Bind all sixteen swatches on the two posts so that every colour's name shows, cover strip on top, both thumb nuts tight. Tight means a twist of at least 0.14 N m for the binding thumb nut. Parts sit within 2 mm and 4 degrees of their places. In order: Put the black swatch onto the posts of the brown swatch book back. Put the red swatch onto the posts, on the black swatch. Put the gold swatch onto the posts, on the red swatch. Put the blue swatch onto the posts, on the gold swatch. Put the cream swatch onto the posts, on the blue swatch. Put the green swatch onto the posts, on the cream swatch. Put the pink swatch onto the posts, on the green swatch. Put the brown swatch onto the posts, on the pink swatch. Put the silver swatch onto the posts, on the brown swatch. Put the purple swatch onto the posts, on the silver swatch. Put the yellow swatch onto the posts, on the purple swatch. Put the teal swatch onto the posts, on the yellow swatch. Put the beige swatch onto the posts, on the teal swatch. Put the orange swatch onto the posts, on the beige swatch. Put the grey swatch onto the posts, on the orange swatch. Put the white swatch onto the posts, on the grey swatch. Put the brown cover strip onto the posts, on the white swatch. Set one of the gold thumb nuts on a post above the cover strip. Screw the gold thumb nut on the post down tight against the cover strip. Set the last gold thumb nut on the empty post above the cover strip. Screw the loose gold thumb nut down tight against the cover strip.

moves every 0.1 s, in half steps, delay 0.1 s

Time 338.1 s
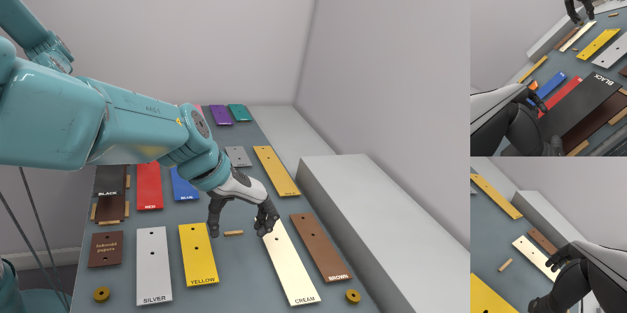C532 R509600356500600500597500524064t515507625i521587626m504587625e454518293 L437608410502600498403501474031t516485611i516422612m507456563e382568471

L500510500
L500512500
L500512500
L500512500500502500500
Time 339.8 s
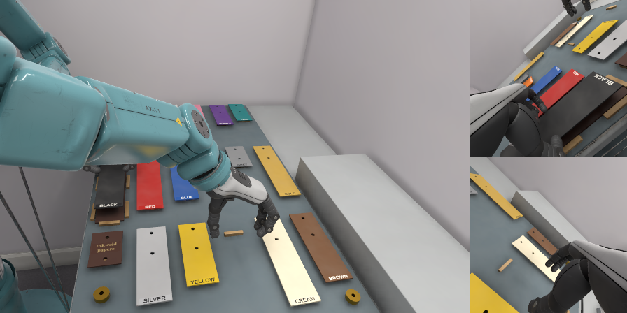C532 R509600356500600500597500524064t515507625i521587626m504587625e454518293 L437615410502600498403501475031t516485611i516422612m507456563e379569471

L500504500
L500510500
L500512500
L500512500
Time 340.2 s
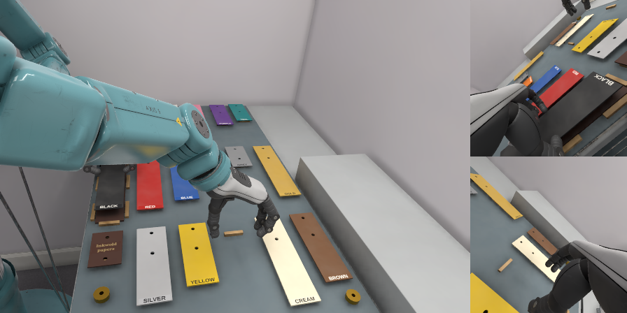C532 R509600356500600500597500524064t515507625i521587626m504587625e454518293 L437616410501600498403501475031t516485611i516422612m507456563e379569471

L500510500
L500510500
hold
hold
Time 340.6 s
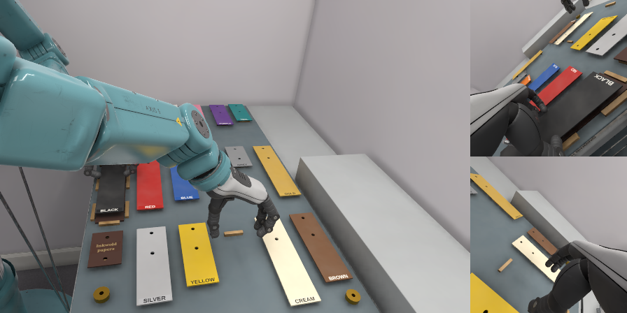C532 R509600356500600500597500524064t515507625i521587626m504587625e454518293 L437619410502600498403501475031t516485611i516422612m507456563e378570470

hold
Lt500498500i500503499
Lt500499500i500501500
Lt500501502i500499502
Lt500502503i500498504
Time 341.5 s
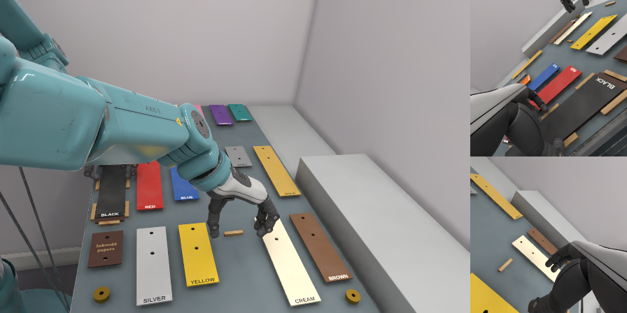C532 R509600356500600500597500524064t515507625i521587626m504587625e454518293 L437619410502600498403501475037t515489617i516417619m507456565e378570470

Lt500503501m499500506
hold
L500494500i500499500m500500503
L500480500
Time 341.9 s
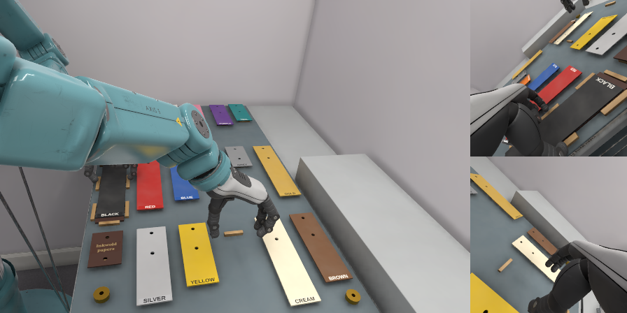C532 R509600356500600500597500524064t515507625i521587626m504587625e454518293 L437619410502600498403501475043t516493620i515414620m506456573e378570470

L508464501
L521454506e528486507
L542456514502500501500
L563470525503500503500
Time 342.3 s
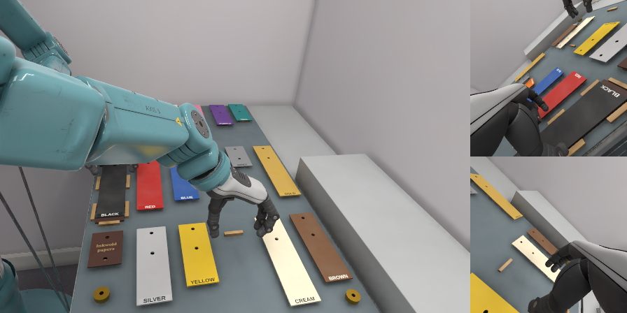C532 R509600356500600500597500524064t515507625i521587626m504587625e454518293 L439612410502600498403501475044t515493620i515413620m506456574e381568471

L569486527
L564496523502502501500
L547506516
L526514510502500501500
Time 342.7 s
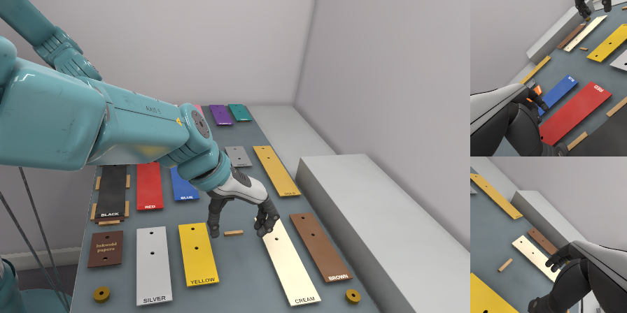C532 R509600356500600500597500524064t515507625i521587626m504587625e454518293 L453608415500600499403500475044t515493620i515413620m506456574e388565471

L510516506
L504508501
hold
hold
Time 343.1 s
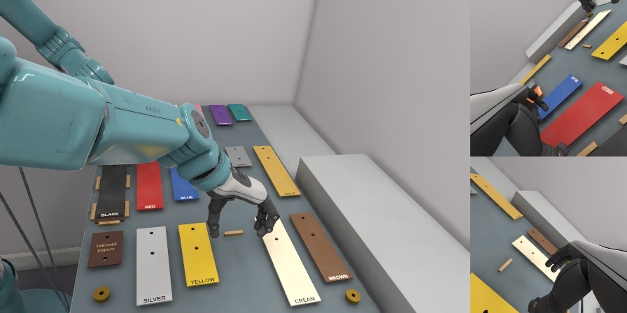C532 R509600356500600500597500524064t515507625i521587626m504587625e454518293 L456611417499600500403499475044t515493620i515413620m506456574e390564471

hold
Li500499501m500500501
Lt500504502i501494503m500499512
Lt501511504i503489504m499491532
Lt498515503i505486503m498462546
Lt499513501i505489501m499441536
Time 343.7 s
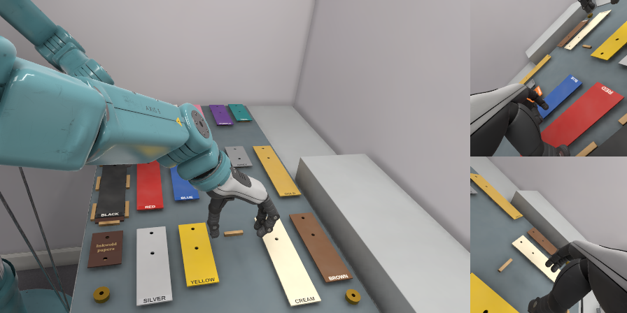C532 R509600356500600500597500524064t515507625i521587626m504587625e454518293 L456611417500600500403500475053t516498622i517406624m506456590e390564471

Lt502508500m499457517
Lt501504499m500475501
Lt500501500i500499500m500489499
hold
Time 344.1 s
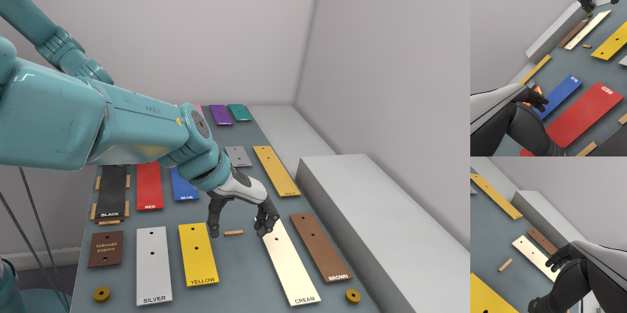C532 R509600356500600500597500524064t515507625i521587626m504587625e454518293 L456611417500600500403500475096t516512623i521395624m504401626e390564471

hold
hold
Lt500496501i500504501m500504500
Lt500491501i500510501m500510500
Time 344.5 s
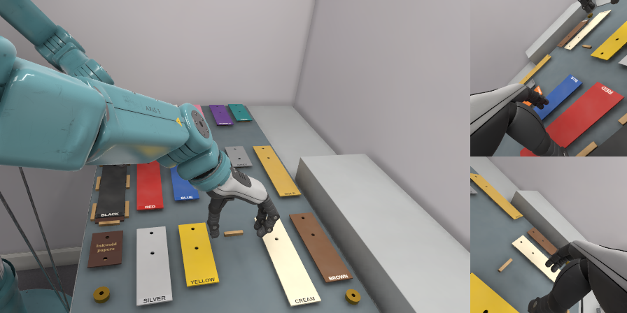C532 R509600356500600500597500524064t515507625i521587626m504587625e454518293 L456611417500600500403500475096t515512623i521396625m504394625e390564471

Lt500488501i500511500m500512500
Lt500487500m500512500
Lt500492500i500504499m500505500
Lt500487501i500507501m500505500
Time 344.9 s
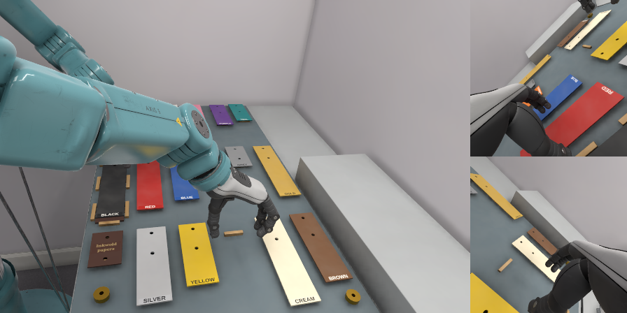C532 R509600356500600500597500524064t515507625i521587626m504587625e454518293 L456611417500600500403500475074t515497624i521408625m504408625e390564471

Lt500497500i500503500
Lt500491500i500505500m500503500
Lt500503499i500498499m500501500
Li500499500m500501500
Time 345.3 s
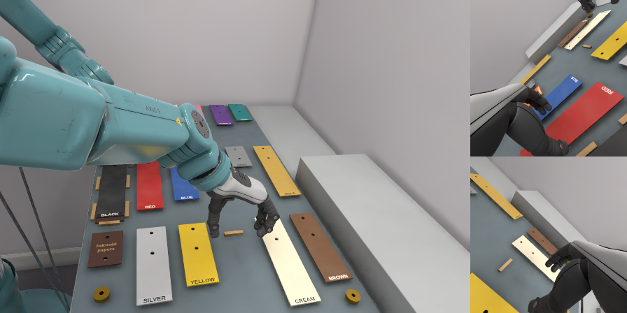C532 R509600356500600500597500524064t515507625i521587626m504587625e454518293 L456611417500600500403500475061t515489625i521414626m504412625e390564471

Li500499500m500501500
Lt500502500
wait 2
L502514501
L502526501
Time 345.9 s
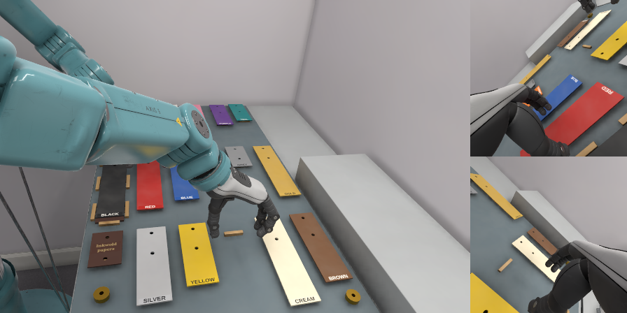C532 R509600356500600500597500524064t515507625i521587626m504587625e454518293 L456611417500600500403500475066t515494624i521413625m504413625e390564471

L502532501e499502497
L502530501
L502528501
L500524500
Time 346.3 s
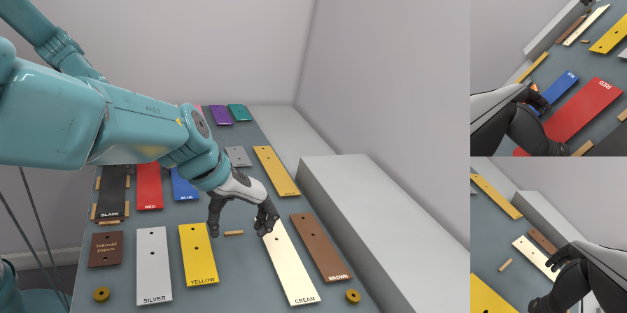C532 R509600356500600500597500524064t515507625i521587626m504587625e454518293 L457617417500600500403500475066t515494624i521413625m504413625e389565470

L500512500
hold
L498502499
Lt500503500
Lt500501500i500506500m500505500
Lt501491500
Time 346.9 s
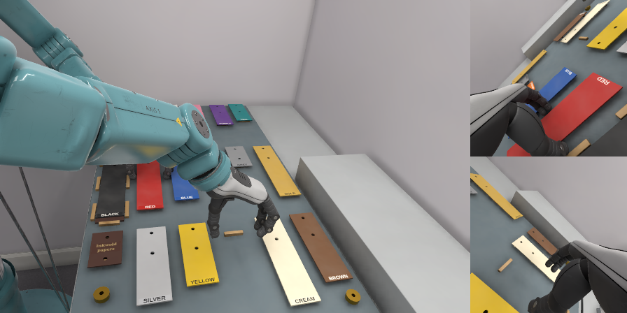C532 R509600356500600500597500524064t515507625i521587626m504587625e454518293 L457620417499600500403499475063t515491624i521413625m504413625e389566469

Lt501492500i500506500
Lt501493500i500505500m499504500
Li500505500m499504500
Lt501495500
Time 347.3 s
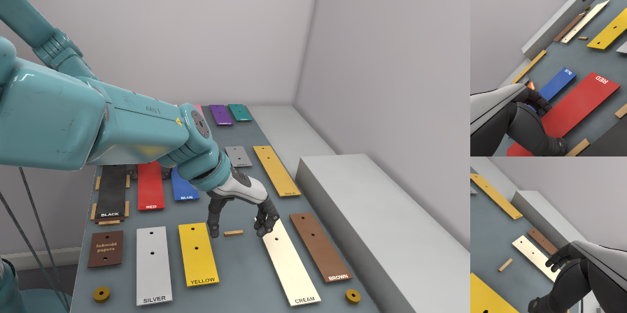C532 R509600356500600500597500524064t515507625i521587626m504587625e454518293 L457620417500600500403500476054t516486624i521418626m504417625e388566469

Lt501494500m500502500
Lm500501500
hold
Lt500494500i500505500m500500501
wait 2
L500488500
L500470500
L496448499m500501500
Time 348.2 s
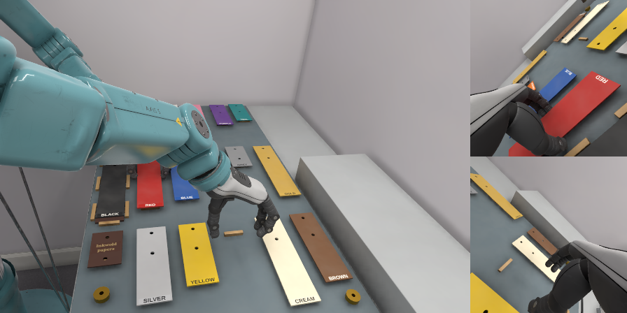C532 R509600356500600500597500524064t515507625i521587626m504587625e454518293 L457618417500600500403500475053t516485625i521418626m504417626e388566470

L483438495m500502500
L461436491m500503500e499492513
L441442485e493496512
L434460483e485504505
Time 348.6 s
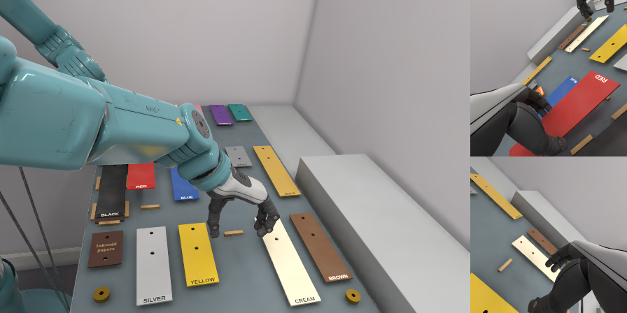C532 R509600356500600500597500524064t515507625i521587626m504587625e454518293 L451605415500600500403500476052t516486625i521418626m504418626e389564472

L436478483500500500500e480510501
L448494486
L463504490
L478514496
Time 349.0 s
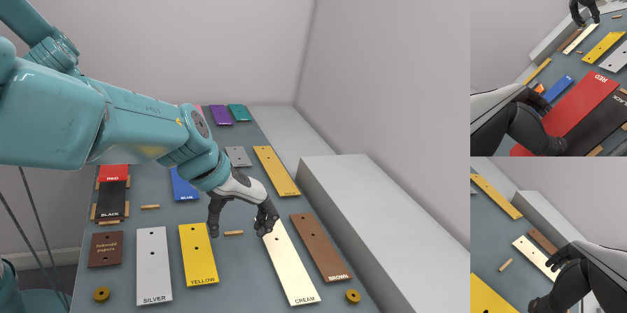C532 R509600356500600500597500524064t515507625i521587626m504587625e454518293 L438601412500600500403500476052t516486625i521419626m504418627e385566473

L490520498
L496514499
hold
L500500500
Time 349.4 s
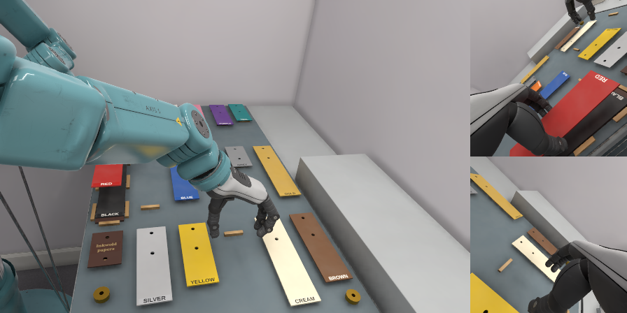C532 R509600356500600500597500524064t515507625i521587626m504587625e454518293 L436604412500600500403500476052t516486625i521419626m504418627e383567472

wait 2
L501502498506500502500
L501504498510500502500
L501504498508500501500
L500504500
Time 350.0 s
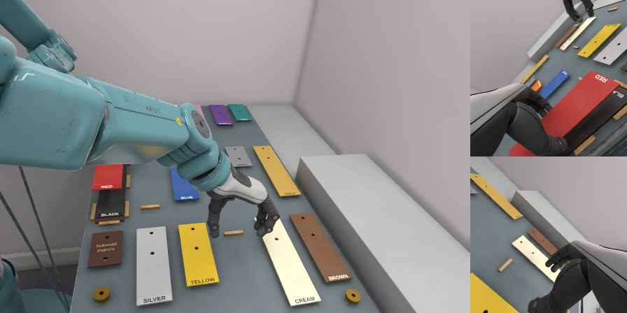C532 R509600356500600500597500524064t515507625i521587626m504587625e454518293 L436604412499600504403500476052t516486625i521419626m504418627e384567471

L500506500
L500506500
L500504500
L500504500
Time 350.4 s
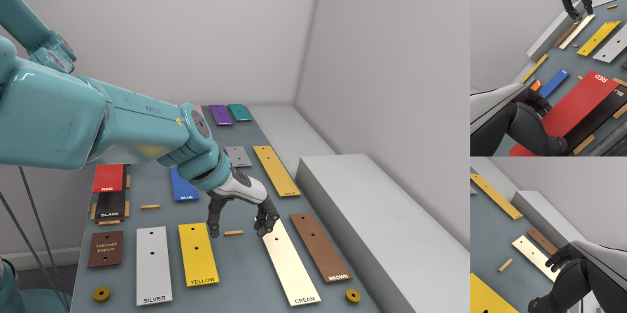C532 R509600356500600500597500524064t515507625i521587626m504587625e454518293 L436606412499600505403500475052t516486625i521419626m504418627e384567470

L500504500
L500504500
hold
hold
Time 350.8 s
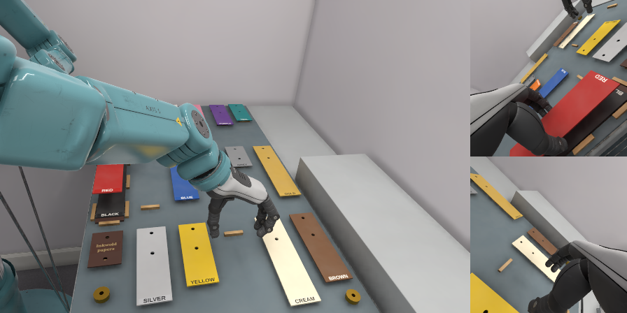C532 R509600356500600500597500524064t515507625i521587626m504587625e454518293 L436606412499600505403500475052t516486625i521419626m504418627e384568470

hold
L500506500
L500510500
L500512500
L500514500
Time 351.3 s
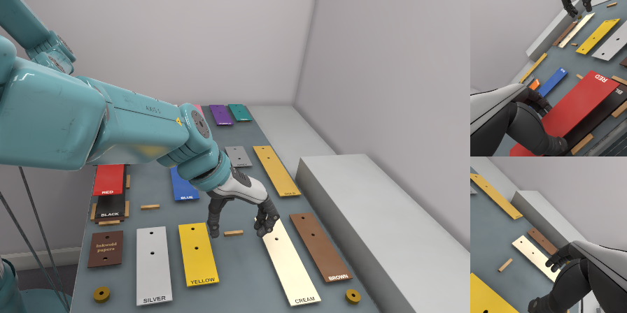C532 R509600356500600500597500524064t515507625i521587626m504587625e454518293 L436608412499600505403500475052t516486625i521419626m504418627e383568470

L500514500
L500512500
L500508500
hold
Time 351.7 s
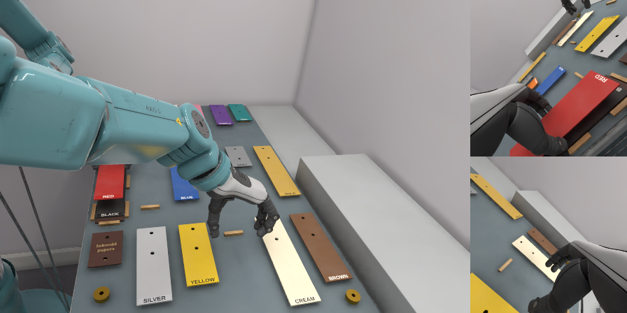C532 R509600356500600500597500524064t515507625i521587626m504587625e454518293 L436611412499600505403500476052t516486625i521419626m504418627e382568470

hold
hold
L500504500
L500510500
L500514500
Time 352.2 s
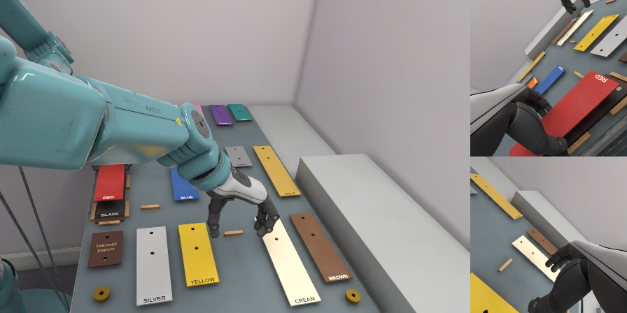C532 R509600356500600500597500524064t515507625i521587626m504587625e454518293 L436611412499600505403500475052t516486625i521419626m504418627e382568470

L500514500e503498503
L500512500
L500510500
L500508500
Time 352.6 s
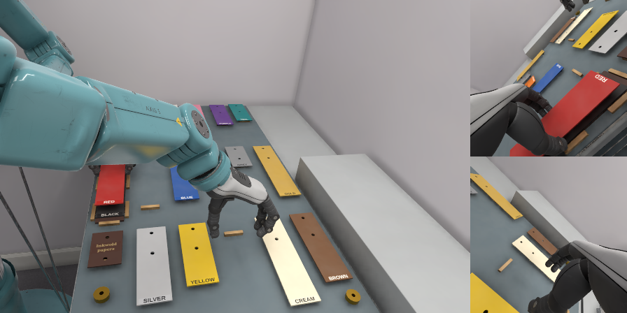C532 R509600356500600500597500524064t515507625i521587626m504587625e454518293 L436614412499600505403500475052t516486625i521419626m504418627e382568470

hold
L500500500
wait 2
L500506500
L500510500
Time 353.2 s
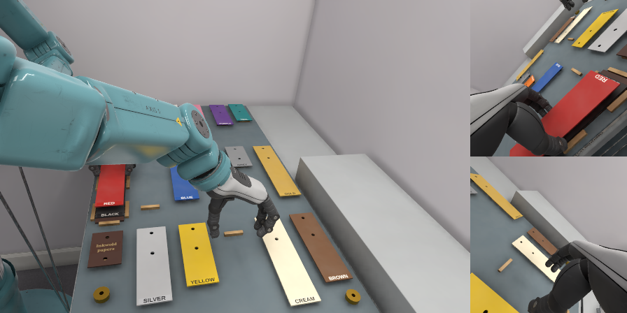C532 R509600356500600500597500524064t515507625i521587626m504587625e454518293 L436615412499600505403500475052t516486625i521419626m504418627e382568470

L500512500
L500514500
L500514500
L501512498
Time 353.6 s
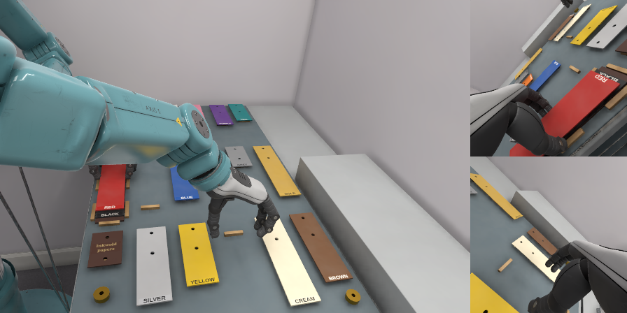C532 R509600356500600500597500524064t515507625i521587626m504587625e454518293 L437618412499600505403500475052t516486625i521419626m504418626e381569470

Li500502500
L498510499m500501500
hold
hold
Lt501495500m500501500
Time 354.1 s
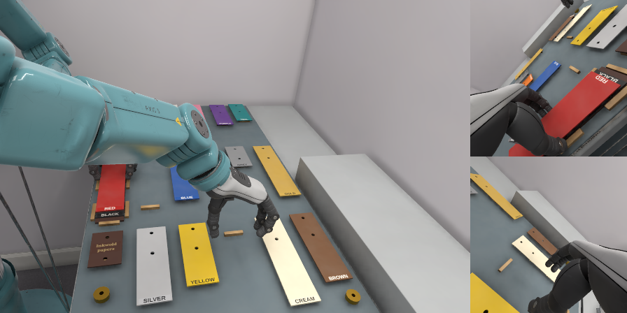C532 R509600356500600500597500524064t515507625i521587626m504587625e454518293 L437618412500600505403501475053t515486625i521419626m503418626e381569470

Lt500498500i500501500
Lt500501500i500499500m500499500
Lt500501500i500498500m500498500
Lt500502500i500497500m500497500
Lt500502500i500496500m500496500
